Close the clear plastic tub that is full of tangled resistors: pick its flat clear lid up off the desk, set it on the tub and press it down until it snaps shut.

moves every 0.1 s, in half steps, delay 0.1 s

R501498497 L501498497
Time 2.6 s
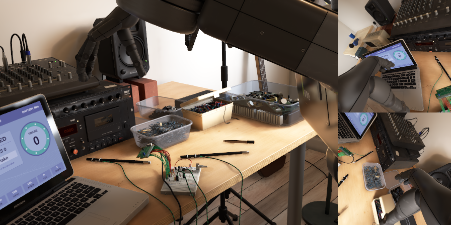C519 R527538511500600500400500507096t515488623i521606624m504606625r487607622l472604602e618518540 L468536432500600500600500493096t515512623i521394624m504394625r487393622l472396602e500495351

Rt500499499i500502499
Rt500492497i500509496m500505498r500503499
Rt498485492i500516491m500513492r500510495l499505497
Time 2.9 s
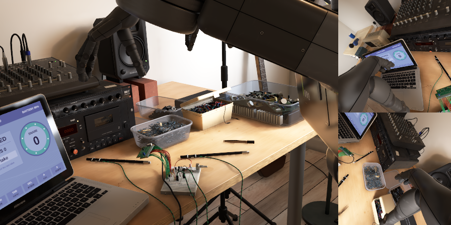C519 R527538511500600500400500507096t515488623i521606624m504606625r487607622l472604602e618518540 L468536432500600500600500493096t515512623i521394624m504394625r487393622l472396602e500495351

Rt499480487i500522485m500519487r500516490l499511492
Rt500483487i500515488m500518486r500517488l498518484
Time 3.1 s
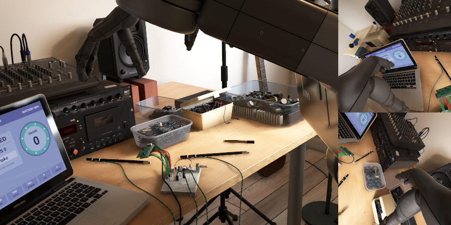C519 R527538511500600500400500507096t514478619i521615620m504615621r487613619l471607601e618518540 L468536432500600500600500493096t515512623i521394624m504394625r487393622l472396602e500495351

Rt500490491i500511489m500512490r500511491l499514487
Rt501496495r500507493
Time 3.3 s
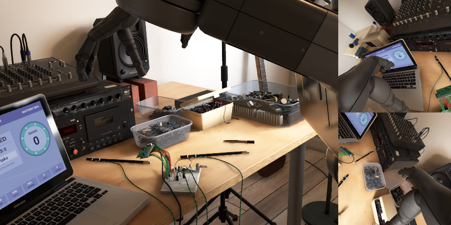C519 R527538511500600500400500507096t514466610i521625612m504626612r487624611l470618591e618518540 L468536432500600500600500493096t515512623i521394624m504394625r487393622l472396602e500495351

Rr500505495l499505494
Rt501501500i500499501m500500501r500502498l500501499
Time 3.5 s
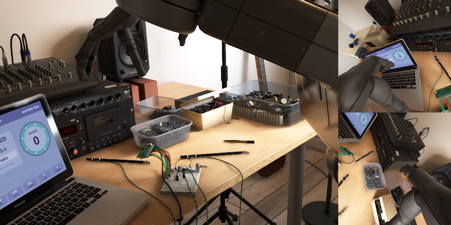C519 R527538511500600500400500507096t515464607i521630607m504630609r487627607l470623586e618518540 L468536432500600500600500493096t515512623i521394624m504394625r487393622l472396602e500495351

R494502501500496500500t500506506i500492507m500494506r500492507l502493507
R484510503503490501500t500512509i500487510m500488509r500489509l502489511
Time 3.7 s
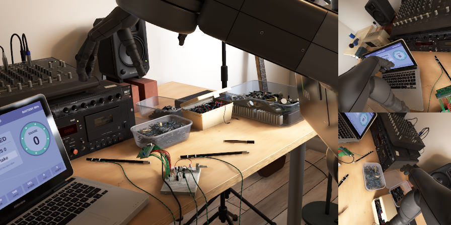C519 R527538511500600500400500507096t515464607i521630607m504630609r487629605l469624584e618518540 L468536432500600500600500493096t515512623i521394624m504394625r487393622l472396602e500495351

R472524507504482503500t500511509i500486510m500487510r500488509l502490510
R460534510505476502500t500509506i500486509m500487509r500488508l501491508
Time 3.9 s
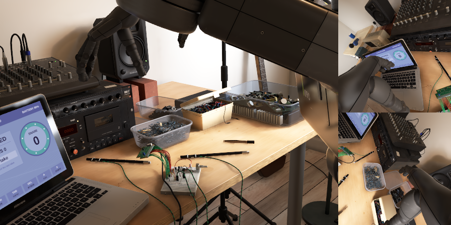C519 R525539511500600501400500502096t515472613i521620615m504622615r487621613l471616593e616519540 L468536432500600500600500493096t515512623i521394624m504394625r487393622l472396602e500495351

R449542513505470502500t500505503i500488507m500488507r500488507l500490508
R444546513505466502500t500504502i500488506m500487505r500488505l500490507
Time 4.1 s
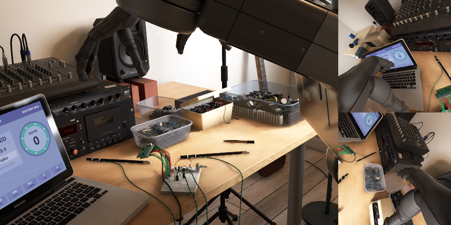C519 R520544513499600502400499492096t515477617i521613620m504614621r487614618l472611598e613519542 L468536432500600500600500493096t515512623i521394624m504394625r487393622l472396602e500495351

R442546514506466504500t500504502i500488504m500488503r500488503l500490506
R443546516508466503500t500506503i500490502m500489501r500490501l501491505
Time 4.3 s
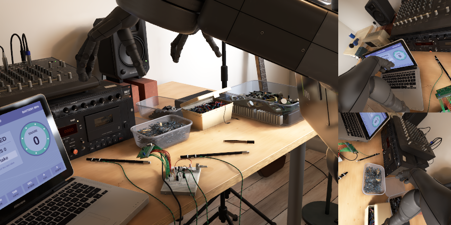C519 R514549515498600504402499479096t515480619i521605624m504606624r487606621l472604602e608521544 L468536432500600500600500493096t515512623i521394624m504394625r487393622l472396602e500495351

R443546516508466503500t500508505i500491501m500490501r500488500l501492504
R443548516506464504500t500509504i500489500m500488500r500488500l500492503
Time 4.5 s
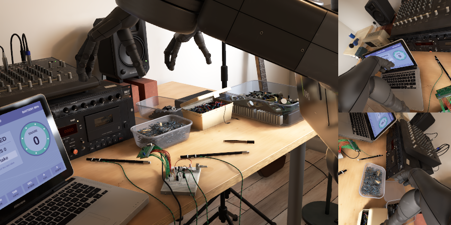C519 R508554517497600506406499467096t515483620i521598625m504599625r487599622l472598605e603522546 L468536432500600500600500493096t515512623i521394624m504394625r487393622l472396602e500495351

R445546515506466504500t500511503i500488500m500487500r500488500l500490503
R445546515506466504500t500512502i500489500m500488500r500489500l500491502
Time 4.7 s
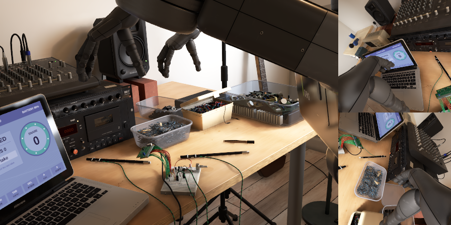C519 R502559519495600507411499455088t515488623i521591626m504592625r487591621l472593608e597524547 L468536432500600500600500493096t515512623i521394624m504394625r487393622l472396602e500495351

R445546515506466504500t500513501i500496500m500495500r500495500l500492501
R447544514506468504500t500511500i500495500m500495500r500496500
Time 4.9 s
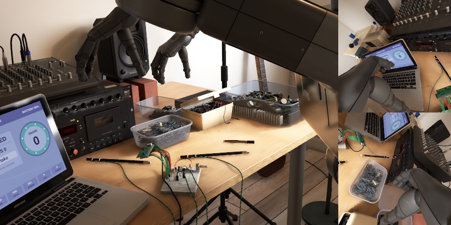C519 R497563520493599509415499447076t515495625i521586626m504586625r487586621l472588609e594525548 L468536432500600500600500493096t515512623i521394624m504394625r487393622l472396602e500495351

R457536512506472504500t500510500l500498500
R469526508506478504500t500510500i500497500r500498500
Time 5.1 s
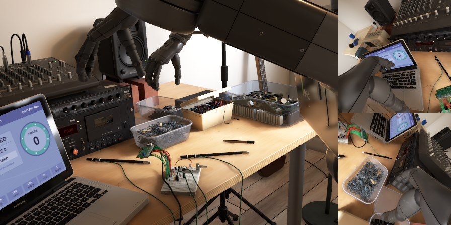C519 R490570522491599510424499435064t515504625i521583626m504583625r488583621l472583609e585529549 L468537432500600500600500493096t515512623i521394624m504394625r487393622l472396602e500495351

R482514504504486503500t500503500i500497500m500498500
R494504501t501517499i500490499m500494500
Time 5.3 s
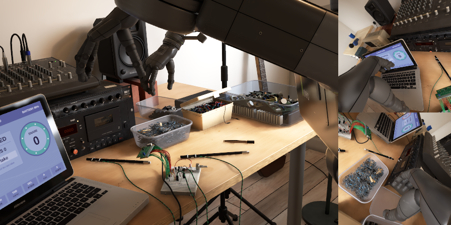C519 R487572523489599511429500430057t515509625i521581626m504581625r488582621l472583609e583530549 L468537432500600500600500493096t515512623i521394624m504394625r487393622l472396602e500495351

Rt500502500i500501500m500500501
Rt500510499i500497500m500498500
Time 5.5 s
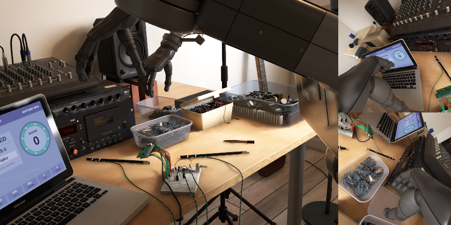C519 R486573523489599511430500429046t515516625i521575625m504578625r488582621l472583609e583530549 L468536432500600500600500493096t515512623i521394624m504394625r487393622l472396602e500495351

Rt499495500i500506500m500503500
hold
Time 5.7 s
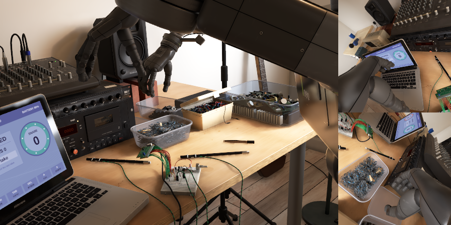C519 R486573523489599511430500429045t515518624i521577625m504579626r488582621l472583609e583530549 L468536432500600500600500493096t515512623i521394624m504394625r487393622l472396602e500495351

R501496497
R503494496
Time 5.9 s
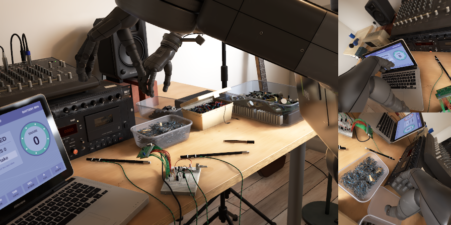C519 R486573523489599511429500429051t515514625i521580625m504580625r488582621l472583609e583530549 L468536432500600500600500493096t515512623i521394624m504394625r487393622l472396602e500495351

hold
R503494496
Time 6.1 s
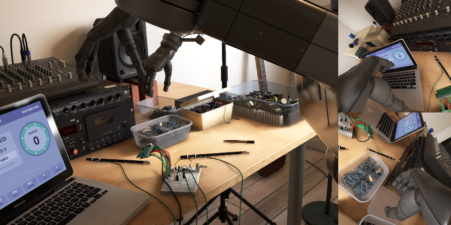C519 R486572523489599511429500429053t515513625i521581625m504581625r488582621l472583609e583530549 L468536432500600500600500493096t515512623i521394624m504394625r487393622l472396602e500495351

hold
hold
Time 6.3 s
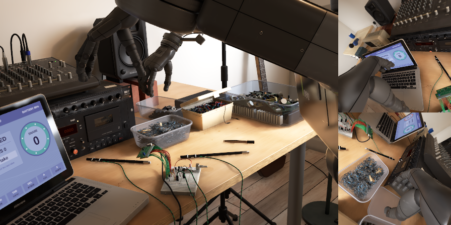C519 R486572523489599511429500429053t514513625i521581625m504581625r488582621l472583609e583530549 L468536432500600500600500493096t515512623i521394624m504394625r487393622l472396602e500495351

R496514502502498499500
R490534502502496499500
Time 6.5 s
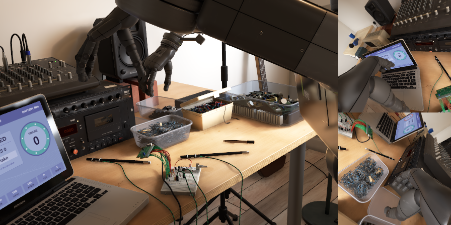C519 R486572523489599511429500429053t514513625i521581625m504581625r488582621l472583609e582530549 L468536432500600500600500493096t515512623i521394624m504394625r487393622l472396602e500495351

R483558506502492499500
R479572508502492499500
